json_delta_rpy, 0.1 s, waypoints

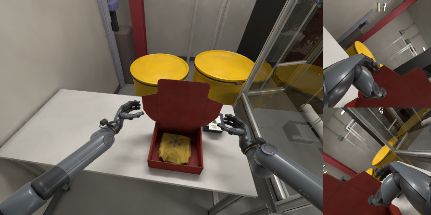R 580 -232 243, 59 80 -10, 79 -59 -13, 58, tips 17 10 124, 27 84 125, 6 84 125, -16 84 121. L 601 179 259, 45 -89 3, -89 -45 6, 57, tips 17 -10 124, 27 -83 125, 6 -83 125, -16 -84 121. Base. Head 7 46. Camera 130 10 769, 69 8 -72, 12 -99 0

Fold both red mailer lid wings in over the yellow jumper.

{"right": {"position": {"x": -0.1, "y": 0.6, "z": -0.5}, "rotation": {"roll": -0.2, "pitch": 0.0, "yaw": 0.3}, "thumb": {"thumb_x": 0.1, "thumb_y": -0.4, "thumb_z": 0.0}, "index": {"index_x": 0.1, "index_y": -0.7, "index_z": 0.0}, "middle": {"middle_x": 0.0, "middle_y": -0.2, "middle_z": 0.0}, "ring": {"ring_x": -0.2, "ring_y": 0.3, "ring_z": 0.0}}, "left": {"position": {"x": 3.4, "y": 5.9, "z": -2.0}, "rotation": {"roll": 0.6, "pitch": 0.6, "yaw": 2.5}, "thumb": {"thumb_x": 0.1, "thumb_y": 0.3, "thumb_z": 0.0}, "index": {"index_x": 0.3, "index_y": 0.7, "index_z": 0.0}, "middle": {"middle_x": 0.0, "middle_y": -0.5, "middle_z": -0.3}, "ring": {"ring_x": -0.3, "ring_y": -1.2, "ring_z": 0.0}}, "base": {"forward": 0.0, "left": 0.0, "turn_left": 0.1}, "head": {"pan": -0.4, "tilt": 0.1}}
